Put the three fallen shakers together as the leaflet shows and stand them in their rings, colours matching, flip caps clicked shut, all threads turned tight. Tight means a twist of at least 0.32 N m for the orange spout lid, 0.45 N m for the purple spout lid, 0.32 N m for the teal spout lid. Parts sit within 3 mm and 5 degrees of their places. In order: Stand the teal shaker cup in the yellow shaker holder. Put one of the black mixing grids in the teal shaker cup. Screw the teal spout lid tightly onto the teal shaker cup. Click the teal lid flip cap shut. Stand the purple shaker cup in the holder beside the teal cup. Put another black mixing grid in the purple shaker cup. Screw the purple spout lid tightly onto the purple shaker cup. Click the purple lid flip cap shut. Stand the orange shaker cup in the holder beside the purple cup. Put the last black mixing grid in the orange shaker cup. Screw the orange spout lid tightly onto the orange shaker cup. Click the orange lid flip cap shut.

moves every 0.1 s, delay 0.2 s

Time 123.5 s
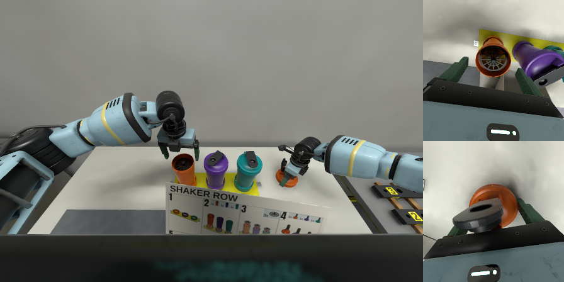C545 R592653339500600500568500573095e626563280 L472605331500600500600500492104e403561300

R498474502500498500500 L495508501497488488500
R491459506500488500500e503480502 L491511501493480481500
R484449510500478500500 L487512502490474476500
R478443515500470500500 L483511503486471474500
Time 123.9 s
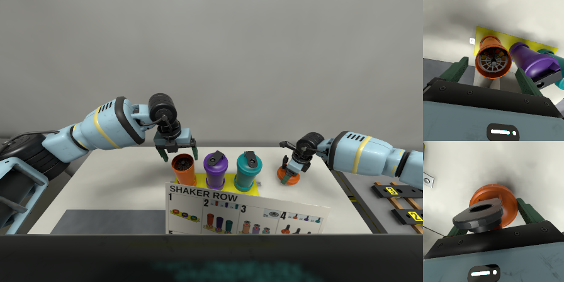C545 R591646340500600500566500576095e627560280 L471607332512599498599488505104e399563298

R474443517499464500500 L482508503483471473500
R473444518499461500500 L484508503480473474500
R472444518500461500500 L487510502477475475500
R468447517500460500500 L491514501474477475500
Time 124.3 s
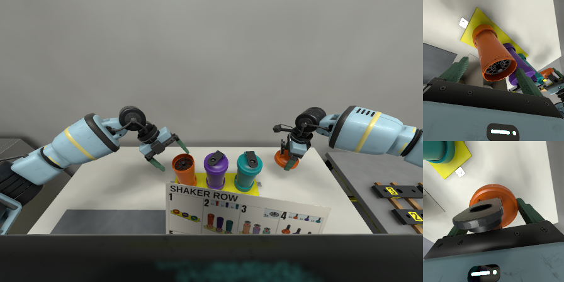C545 R582621346500600500524500597095e625551284 L464611333551585491577460550104e385572285

R462451515500458500500e474477522 L494517501472479475500
R453461511500457500500 L496519501470482476500
R445471507500456500500 L498520500469485476500
R439485502500457500500 L507522498469489478500
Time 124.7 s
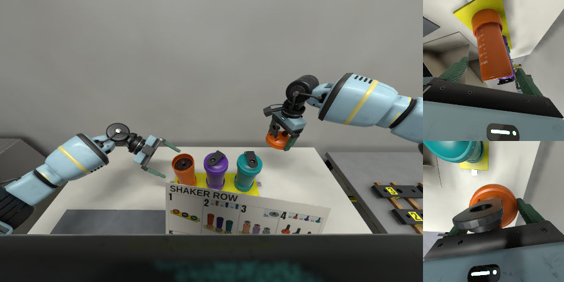C545 R567599353500600500463500593095e616542292 L461617333582555485538466586104e380582274

R437493499500459500500 L517521496472492480500
R436499497500461500500 L529515494482496488500
R436501496500462500500 L536510493
R435500496500461501500 L533505494500500499500
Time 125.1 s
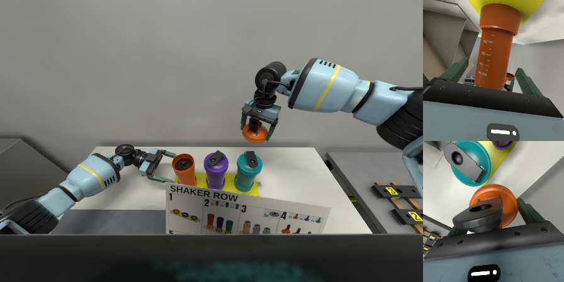C545 R541593354501600500415501553095e600538302 L465626332597519483518498598104e388594271

R435501495500461501500 L524505495
R436504491501461501500e450500509 L512503498
R437506487501461500500
R440509481500460500500
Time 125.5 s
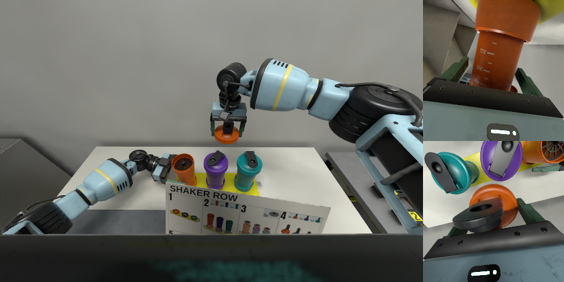C545 R512594352500600499400500497095e579539309 L477628330597517482518500598104e394599272

R443514474500460500500
R449517470501462501500
R454518468500464501500
R465515474500472500500
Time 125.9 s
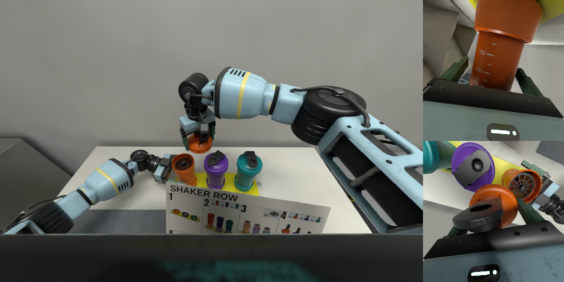C545 R487599342501600500419501441095e558541310 L478629330597517482518500598104e394599272

R476510482500481500500
R488505490500490500500
R497502497
hold
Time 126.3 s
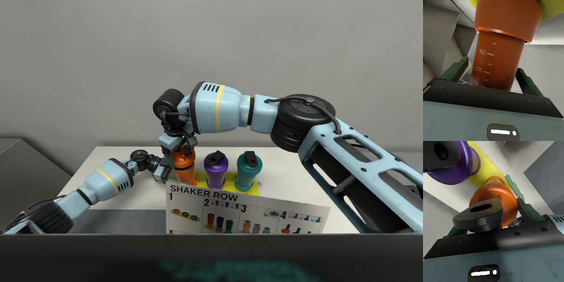C545 R473604332501600500446501416095e547545309 L478628331597517482518500598104e394599273

hold
R501509500500500501500
R501517500
R501517500
